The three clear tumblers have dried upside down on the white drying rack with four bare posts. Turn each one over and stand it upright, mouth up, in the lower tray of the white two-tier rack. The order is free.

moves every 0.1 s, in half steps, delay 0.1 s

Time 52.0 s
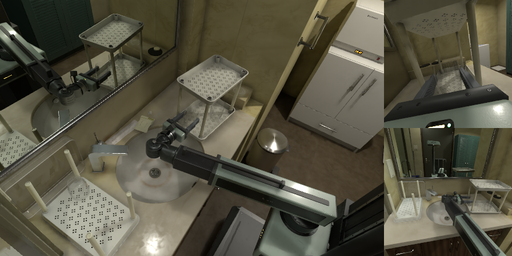C549 R523712454559504580580500441065e506709390

R535502571500484500500
R534502567500482500500
R529502566500482500500
R525502565500482500500
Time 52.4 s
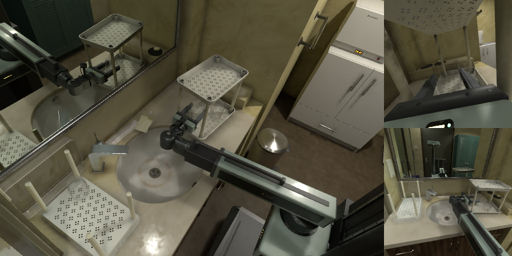C549 R531712469551505586586500449065e518709400

R519502563500484500500
R514502557500486500500
R510502549500488500500
R509500540500488500500
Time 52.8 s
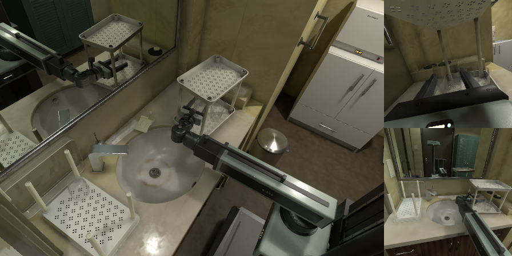C549 R536712484540505591591500460065e530709409

R505500532500490500500
R503500525500494500500
R502500514500496500500
hold
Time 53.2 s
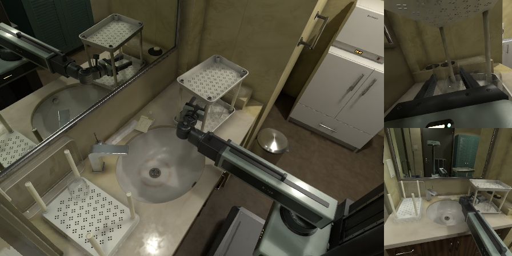C549 R537713490536505593593500464065e533709413

R500500500
hold
hold
R500506500e498508499
R500520500e498522499
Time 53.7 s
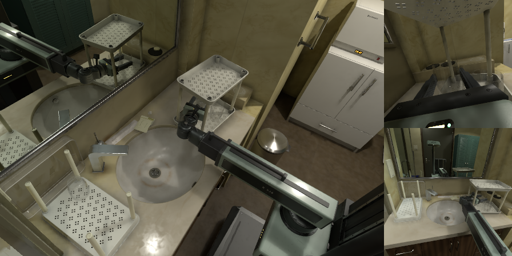C549 R537713490535506593594500465065e534709413

R500534500e498536499
R500540500e500540500
R500534500e500536500
R500520500e500520500
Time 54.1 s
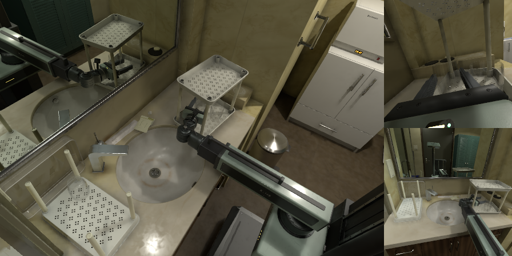C549 R537721490535505593594500465065e534717413

hold
hold
R498500499499500502509
R498504499497500500500
R500508500496500502500
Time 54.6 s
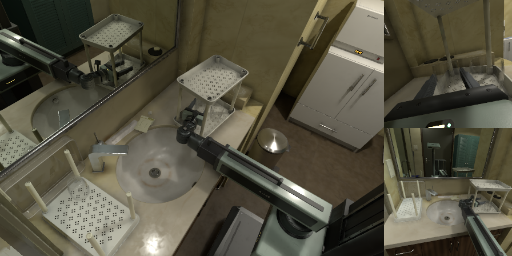C549 R537722490535506593594500465065e534718413

R500510500496500502500
R499508494
R496506489497500500500
R496506489
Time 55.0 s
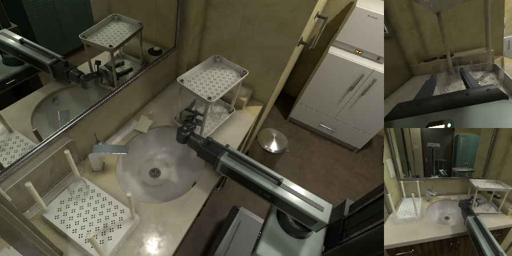C549 R536723489535508593594500465066e534718413

R496504489497500500500
R496504489
R499504489497502500500
R498504493
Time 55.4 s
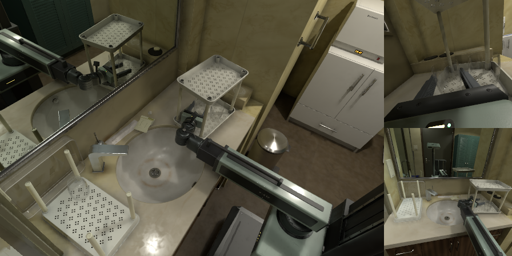C549 R535724487535509593594500465065e533718411

R498502499
hold
R500500500
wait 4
R500500500500500500517
hold
R500498500
hold
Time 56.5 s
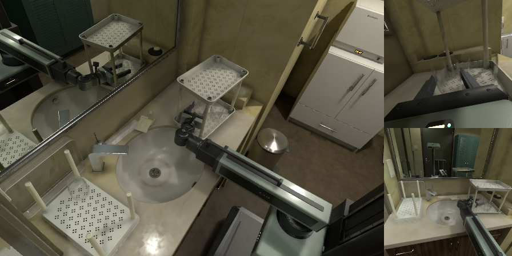C549 R535725486536510593593500464065e532718410

hold
hold
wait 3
R498484496507500498500
R496466486514500496500
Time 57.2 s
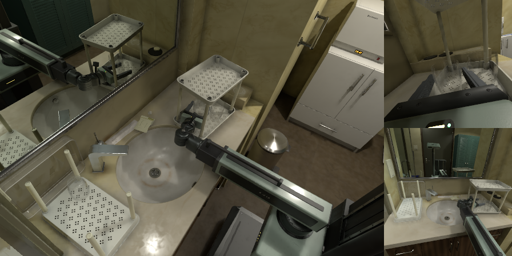C549 R535723486536508593593500464082e532718410

R490456467518504494500
R486454450518510494500
R481460434517514495500
R478466424514516496500
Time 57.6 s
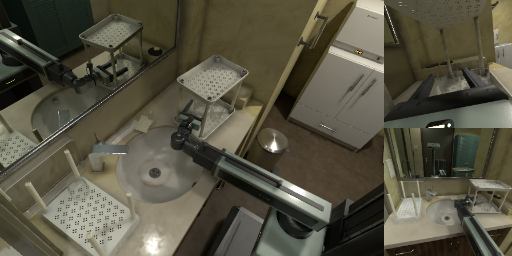C549 R532715475541495591591500459082e526718403

R475472419509518495500
R472478419507518495500
R467482423507516495500
R461484426505514497500
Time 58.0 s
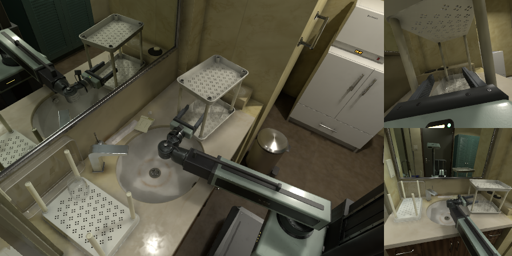C549 R526710460551489586586500449082e517718394

R459490429504510498500
R458494434503506500500
R465498442
R472500452500496500500
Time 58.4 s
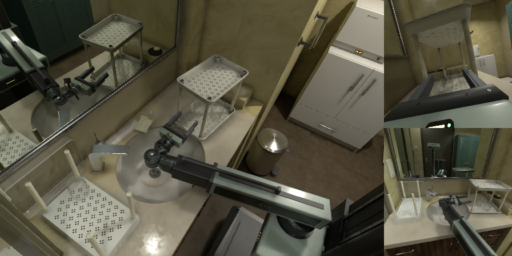C549 R516709444555486582583500444082e503718382

R479502465499494502500
R487504477499494502500
R493502489
hold
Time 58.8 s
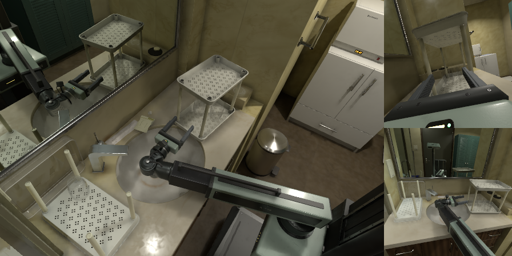C549 R513709438552487584585500448082e502718376

R500500500
hold
hold
R500494500e499494502
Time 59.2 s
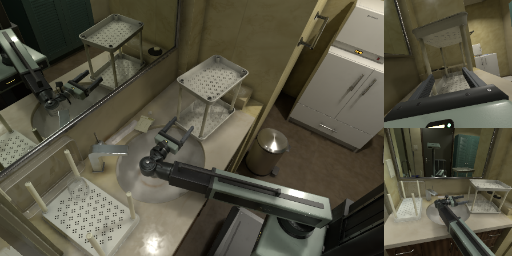C549 R513709438552487584585500448082e502718376

R500482500e499482502
R500468500e500468500
R500456500e500460500
R500446500e500456500
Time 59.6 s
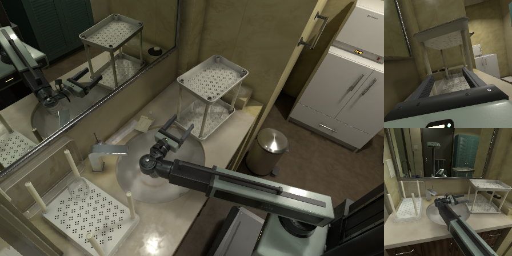C549 R513705438552487584585500447082e502714376

R500444500e499456502
R500446500e500456500
R500448500e500456500
R500452500e500456500
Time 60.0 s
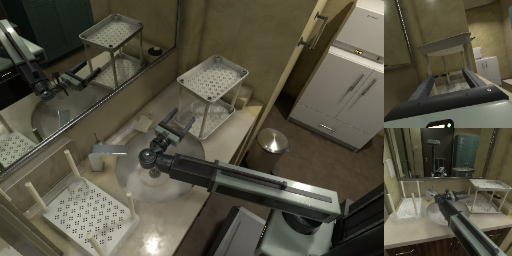C549 R513692438552485584585500448082e502702376

R500450500e500456500
R500452500e500456500
R500450500e500456500
R500452500e500456500
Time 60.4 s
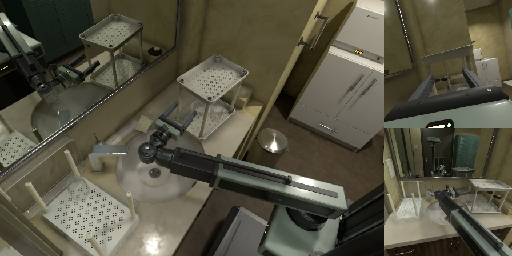C549 R513682438552485584585500448082e502692376

R500452500e500456500
R500452500e500456500
R500456500e500456500
R500468500e498462499
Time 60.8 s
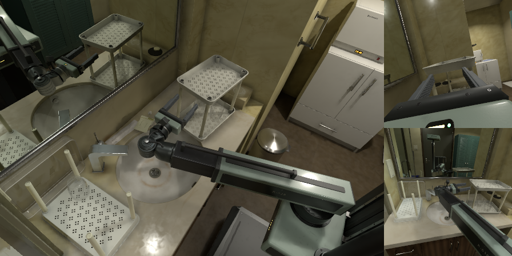C549 R513673438552486584585500448082e502682376

R500484500e500478500
hold
hold
R487516500497488510494
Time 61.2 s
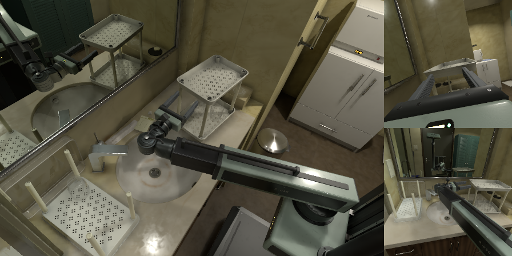C549 R513671438552487584585500448082e502679376

R472534501495474522500
R455554503490460535500
R440570501484452546500
R431582497476444550500
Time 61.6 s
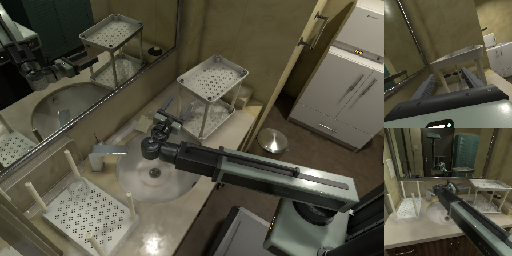C549 R504681439529503596593520471076e509679370

R425588495469442552500
R423590491460442550500
R420590485456442547500
R422586479449444542500
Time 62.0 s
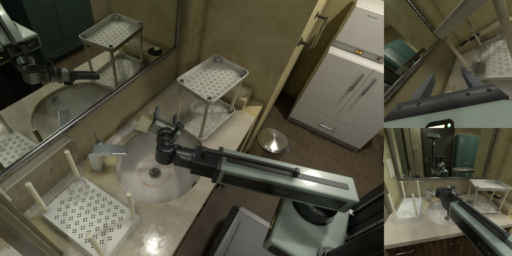C549 R489697438489526596588548497076e519679368

R424580473445444538500
R429570464443446534500
R438556459442450528500
R448540454445454525500
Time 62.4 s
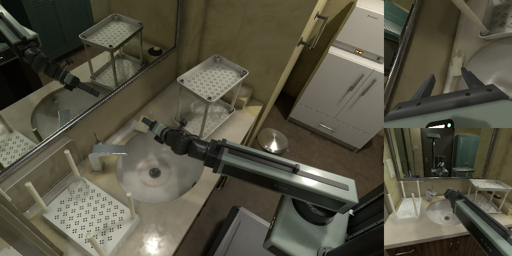C549 R472714431442551563568573504076e534679380

R457522451446458524500
R468506444447462525500
R475490435447464525500
R482474422442464525500
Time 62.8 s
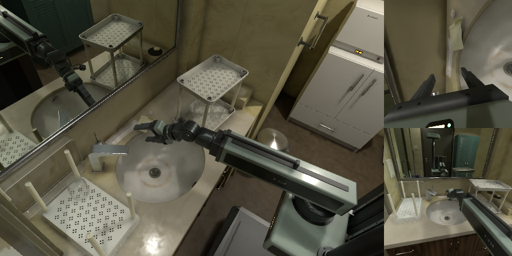C549 R464716418419554522554584490076e540679392

R487458413435468525500
R489446405427474524500
R490436400424482519500
R483436395422490515500
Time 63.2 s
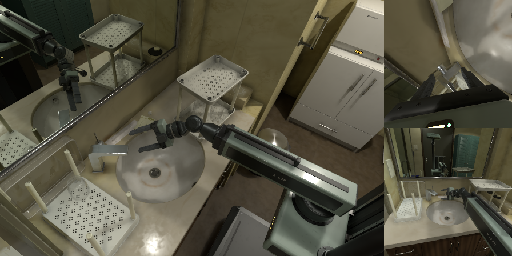C549 R461705398410539482543579455076e543679398

R476440395423498508500
R462448393423506501500
R451456398425512495500
R440468402432516492500
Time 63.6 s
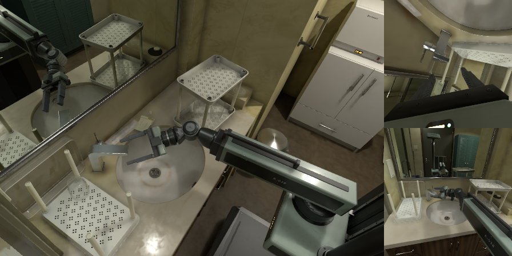C549 R454696379408525470539548422076e540679391

R433476411439518490500
R434482425451518492500
R440488440462514493500
R449492458475510496500
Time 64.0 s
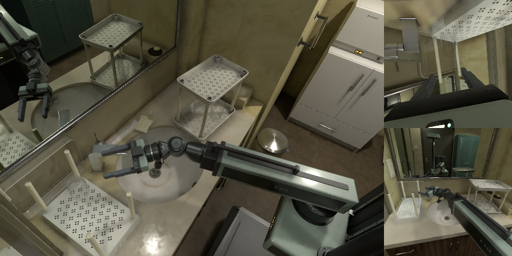C549 R440692362405519474528509405076e529679374

R460496473487506497500
R479498488
hold
R500498500
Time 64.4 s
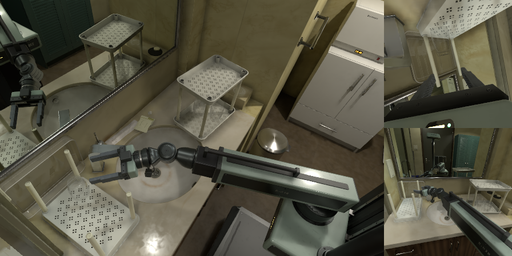C549 R433691357405518476525500403076e521679368

R500498500
hold
R500506500e500508500
R500520500e500522500
R500536500e500534500
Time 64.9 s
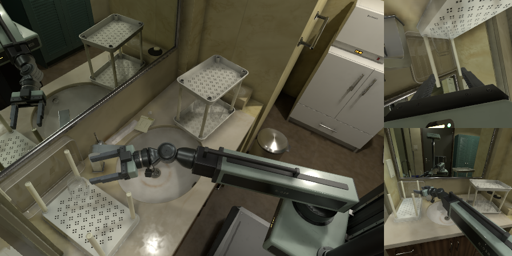C549 R433693357405518476525500403076e521681368

R500550500e500542500
R500556500e498544499
R500552500e498544499
R500550500e500544500
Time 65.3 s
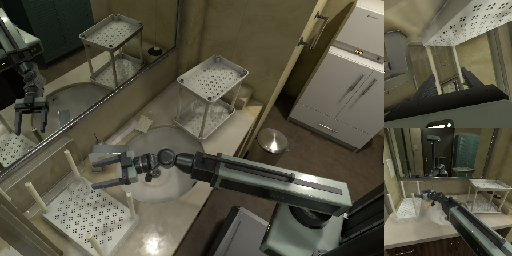C549 R433702357405519476525500403076e521688368

R500548500e500544500
R500548500e500544500
R500548500e500544500
R500546500e500544500
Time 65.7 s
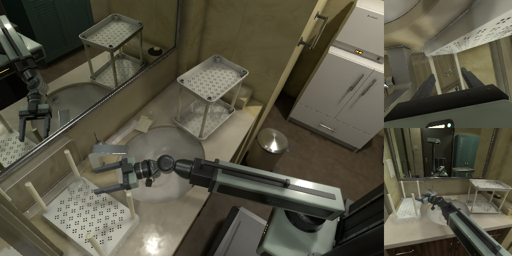C549 R433714357405519476525500403076e521701368

R500536500e502544501
R500522500e502530501
Re500512500
hold
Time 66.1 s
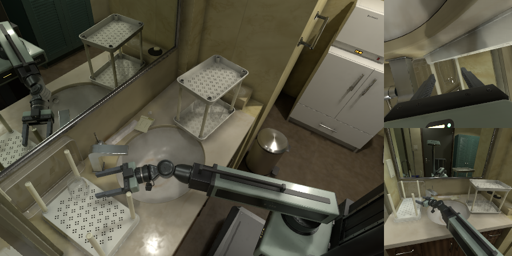C549 R433719357405518476525500403076e521707368

hold
hold
R490502497
R478504495
R466506491500500497500
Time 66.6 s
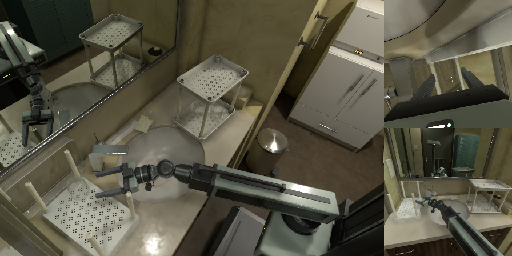C549 R432719357405518475525500403076e520707368

R457508489
R450508486501500498500
R450508486502500497500
R456506488
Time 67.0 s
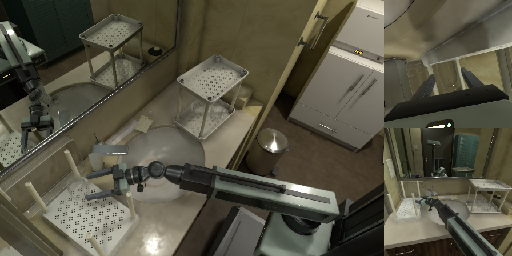C549 R421721354405520475525500403076e508707366

R463506492
R472504493
R481502495500500497500
R491500495
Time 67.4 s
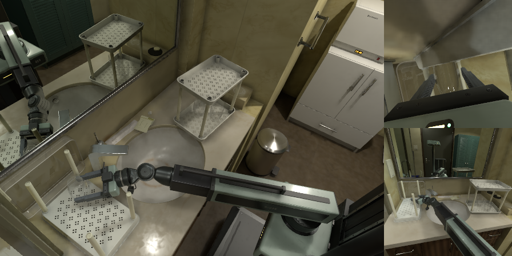C549 R414722352405521476525500403076e502708365

R498500499500500500500
hold
hold
R500500500500500500460
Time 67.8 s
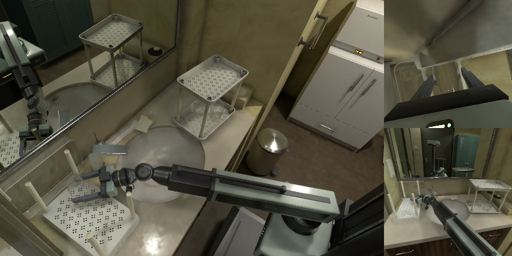C549 R413722352406522476525500403076e501707364

R500500500500500500460
R498500499500500500460
hold
R500500500500500500460
R500500500500500500490
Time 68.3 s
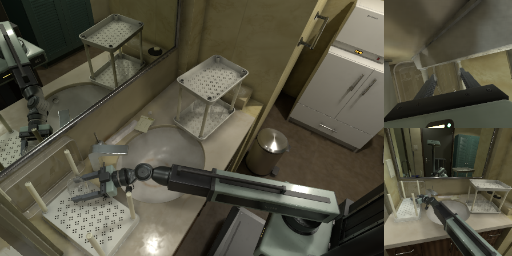C549 R413722352406523476525500403066e501707364

R500500500500500500490
R500500500500500500490
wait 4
R500496500
R500486500e500488500
R500470500e500472500
R500454500e500460500
R500444500e502456501
